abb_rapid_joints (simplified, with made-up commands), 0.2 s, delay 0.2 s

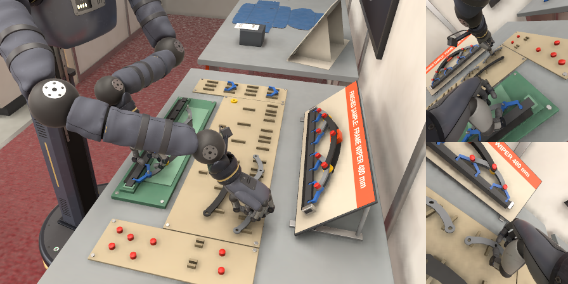R joints 57 26 -75 55 50 -38 27, 693 -193 7, 0 0 -100, 98 20 0, 4, tips 18 33 107, 18 59 108, 7 45 64, -10 42 57, -22 41 52. L joints 39 -9 -86 85 -1 -94 92, 400 -175 36, 4 -6 -100, -100 -9 -3, 13, tips 17 -27 107, 17 -66 108, 7 -43 68, -10 -42 59, -22 -41 53. Torso joints 767. Camera 865 -791 658, -34 74 -58, 90 43 2
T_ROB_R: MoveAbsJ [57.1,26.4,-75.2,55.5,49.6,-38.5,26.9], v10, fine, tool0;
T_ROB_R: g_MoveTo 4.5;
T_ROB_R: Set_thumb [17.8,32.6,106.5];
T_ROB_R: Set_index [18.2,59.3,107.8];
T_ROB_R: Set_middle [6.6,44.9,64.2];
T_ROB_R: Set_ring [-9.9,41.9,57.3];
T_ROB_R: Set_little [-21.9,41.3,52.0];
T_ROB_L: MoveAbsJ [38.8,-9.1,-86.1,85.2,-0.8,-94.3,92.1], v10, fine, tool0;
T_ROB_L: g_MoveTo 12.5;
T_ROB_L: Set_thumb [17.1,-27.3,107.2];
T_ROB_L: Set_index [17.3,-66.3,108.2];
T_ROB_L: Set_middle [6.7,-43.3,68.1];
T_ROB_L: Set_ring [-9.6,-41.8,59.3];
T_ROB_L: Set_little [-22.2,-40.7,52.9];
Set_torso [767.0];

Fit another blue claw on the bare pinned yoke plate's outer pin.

T_ROB_R: MoveAbsJ [57.2,26.8,-75.2,56.1,49.5,-38.9,27.1], v20, fine, tool0;
T_ROB_R: g_MoveTo 0.0;
T_ROB_R: Set_thumb [17.8,38.0,103.5];
T_ROB_R: Set_index [19.2,52.7,104.9];
T_ROB_R: Set_middle [6.6,44.8,63.6];
T_ROB_R: Set_ring [-9.9,42.5,56.1];
T_ROB_R: Set_little [-21.8,41.3,51.1];
T_ROB_L: MoveAbsJ [42.5,7.2,-84.6,101.2,4.1,-95.6,91.4], v400, fine, tool0;
T_ROB_L: g_MoveTo 13.1;
T_ROB_L: Set_thumb [17.2,-27.7,107.1];
T_ROB_L: Set_index [17.1,-66.9,108.2];
T_ROB_L: Set_middle [5.7,-43.7,73.7];
T_ROB_L: Set_ring [-9.6,-39.5,64.1];
T_ROB_L: Set_little [-21.2,-39.3,57.3];
